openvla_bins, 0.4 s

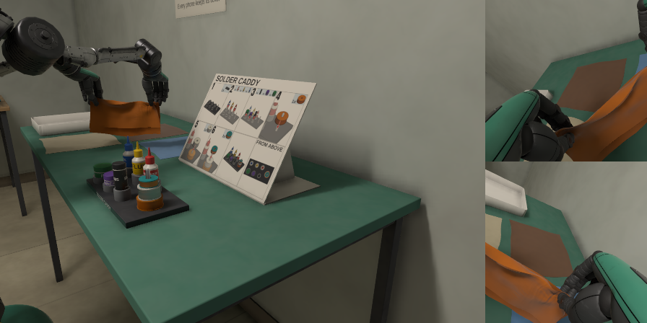R -314 -202 1191, -9 87 49, -6 -50 87, 0, tips 16 45 121, 16 60 126, 4 57 125, -12 52 122, -27 54 110. L -502 -203 1189, 8 88 47, -14 48 -87, 0, tips 15 -44 121, 19 -57 125, 4 -57 125, -13 -51 121, -28 -54 109. Base. Camera 334, 0 -95 -30

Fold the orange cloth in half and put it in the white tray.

129 126 132 129 124 127 0 128 128 128 128 128 128 128 128 128 128 128 128 128 128 128 129 128 129 129 124 127 0 128 128 128 128 128 128 128 128 128 128 128 128 128 128 128 128 128 128
